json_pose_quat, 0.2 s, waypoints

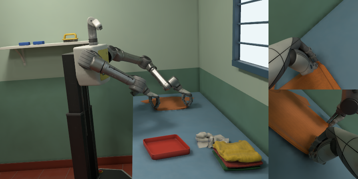R 429 310 834, 2 1 -100, 90 43 3, 0, tips 18 47 132, 24 60 135, 6 58 134, -11 56 131. L 699 367 831, -1 0 -100, -100 -8 1, 0, tips 18 -46 132, 25 -61 135, 6 -60 135, -11 -57 131. Base. Camera 776 -1825 1482, -23 95 -22, 97 22 -7
{"right": {"position": [0.429, 0.310, 0.834], "rotation": [0.007, 0.536, 0.844, 0.011], "gripper": 0.000, "thumb": [0.018, 0.047, 0.132], "index": [0.024, 0.060, 0.135], "middle": [0.006, 0.058, 0.134], "ring": [-0.011, 0.056, 0.131]}, "left": {"position": [0.699, 0.367, 0.831], "rotation": [0.005, 0.736, -0.677, -0.002], "gripper": 0.000, "thumb": [0.018, -0.046, 0.132], "index": [0.025, -0.061, 0.135], "middle": [0.006, -0.060, 0.135], "ring": [-0.011, -0.057, 0.131]}, "base": [0.000, 0.000, 0.000]}

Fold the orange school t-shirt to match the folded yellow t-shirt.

{"right": {"position": [0.432, 0.297, 0.855], "rotation": [-0.002, 0.528, 0.849, 0.000], "thumb": [0.018, 0.055, 0.129], "index": [0.023, 0.052, 0.132], "middle": [0.006, 0.056, 0.133], "ring": [-0.012, 0.057, 0.131]}, "left": {"position": [0.702, 0.354, 0.853], "rotation": [0.004, 0.736, -0.677, -0.001], "thumb": [0.018, -0.056, 0.129], "index": [0.024, -0.052, 0.132], "middle": [0.006, -0.057, 0.133], "ring": [-0.011, -0.056, 0.131]}}
